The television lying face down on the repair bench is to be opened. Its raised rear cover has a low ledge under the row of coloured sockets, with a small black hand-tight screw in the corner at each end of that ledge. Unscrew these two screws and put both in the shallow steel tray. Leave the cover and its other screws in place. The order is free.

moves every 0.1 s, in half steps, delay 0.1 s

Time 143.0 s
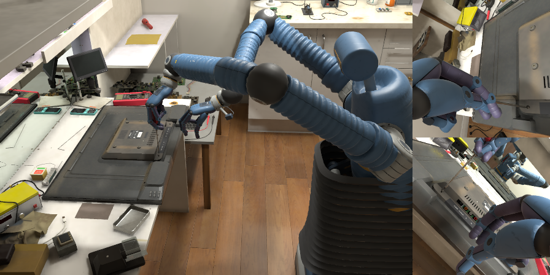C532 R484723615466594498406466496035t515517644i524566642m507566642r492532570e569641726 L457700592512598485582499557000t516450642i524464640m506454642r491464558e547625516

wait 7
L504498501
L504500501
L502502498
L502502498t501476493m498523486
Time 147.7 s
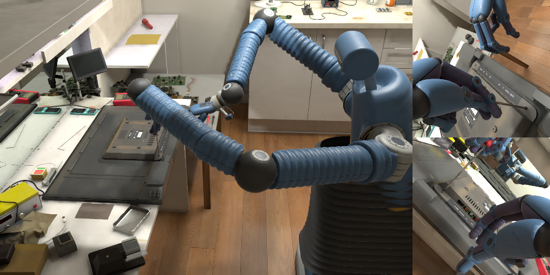C532 R484723615466594499406466495035t515517644i524566642m507566642r492532570e569641726 L451702584481598503484500401000t517449642i524464639m506454642r491464558e539669475

L520504503500408500500e540436466
R500494502 L517504505498412500500e535426487
R502496502 L519504509498416500500m498522487e529418509
L516504511500416500500e524416526
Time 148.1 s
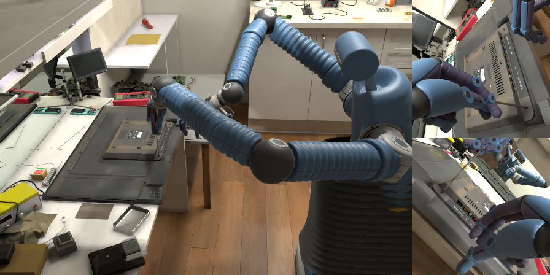C532 R484723615466594499406466495035t515517644i524566642m507566642r492532570e569641726 L454702584483598492545500411000t517449642i524464639m506454642r491464558e548653470

L514504512498416500500e516416547
L512504512498416498500e510420562
L512504516498410498500e503424582
L509504518498404500500e496432599
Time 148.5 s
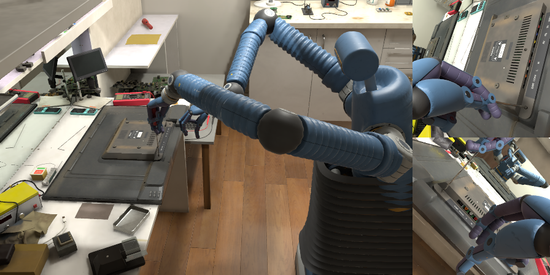C532 R484723615466594499406466495035t515517644i524566642m507566642r492532570e569641726 L457702586492598484588500452000t517449642i524464639m506454642r491464558e552635481

R502498500 L507504519498400500500e487446613
L503504519498402500500e470482609
L499504518496404497500e462502607
L495504517498408498500e464506610
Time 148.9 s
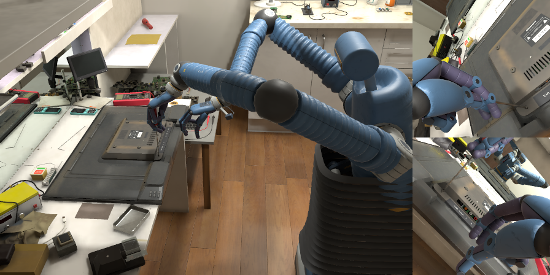C532 R484723615466594499406466496035t515517644i524566642m507566642r492532570e569642726 L458702589504598483598500519000t517449642i524464639m506454642r491464558e548628500

L493504515498414498500e472502609
L494504511498420498500e472508605
L492502511498424498500
L490502509498430500500
